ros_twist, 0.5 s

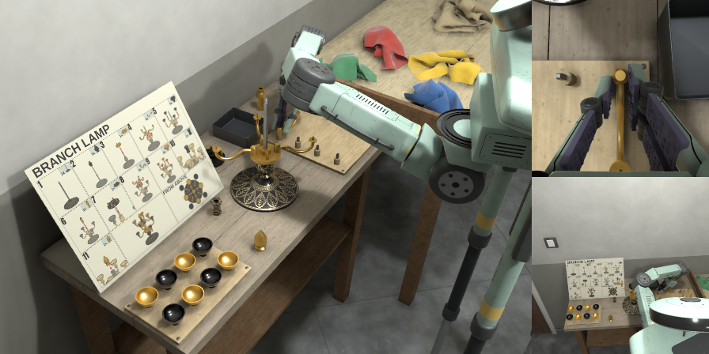R 663 -310 38, 18 48 -86, 93 -37 0, 15. Base. Camera 405 1016 981, 17 -75 -64, -97 -24 2

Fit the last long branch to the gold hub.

twist: {linear: {x: 0.000, y: 0.000, z: 0.027}, angular: {x: 0.00, y: 0.00, z: 0.00}}
gripper: {position: 0.006}
cmd_vel: {linear: {x: 0.000, y: 0.000}, angular: {z: 0.000}}
